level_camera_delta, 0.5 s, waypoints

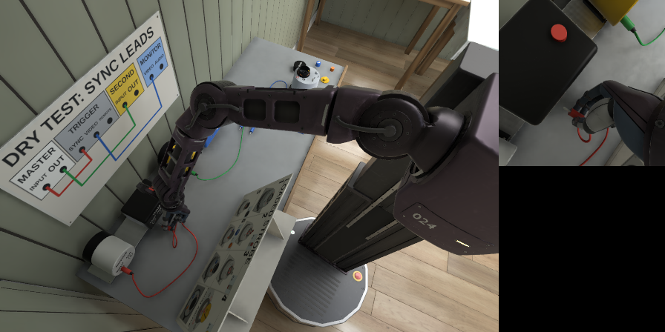R -209 815 244, -34 71 -62, 35 70 62, 7, tips 12 29 104, 21 48 105, 5 50 105, -9 36 47, -18 35 43. Base. Camera 1644, 4 87 49, 100 -5 0

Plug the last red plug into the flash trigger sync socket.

R490500505500500500493t503519493i497489495m499492496r500499500l500500500 B500500500
